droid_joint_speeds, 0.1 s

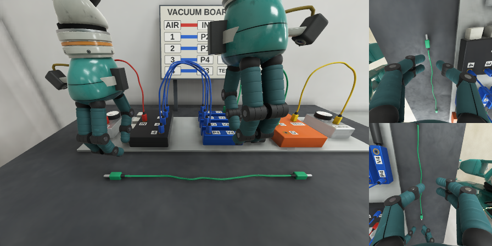R joints 96 47 -79 110 -80 89 78, 369 -84 148, -10 -9 -99, -99 -8 11, 22, tips 0 -20 145, 12 19 146, -12 19 146. L joints 98 56 -94 111 -85 69 65, 405 128 94, -2 -2 -100, 99 -16 -2, 22, tips 0 20 146, 12 -19 146, -12 -19 147. Torso joints 484. Base. Head 0 29. Camera 199 0 248, 88 0 -48, 0 -100 0

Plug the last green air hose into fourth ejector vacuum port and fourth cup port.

[-0.03, 0.17, -0.21, 0.21, -0.14, 0.29, -0.52, 0.83, 0.000, 0.000, 0.000, 0.000, 0.000, 0.000, 0.000, 0.000, 0.000, 0.06, -0.17, -0.10, 0.15, -0.10, 0.21, -0.10, 0.83, 0.000, 0.000, 0.000, 0.000, 0.000, 0.000, 0.000, 0.000, 0.000, 0.000, 0.000, 0.000, 0.00, 0.00, 0.00]
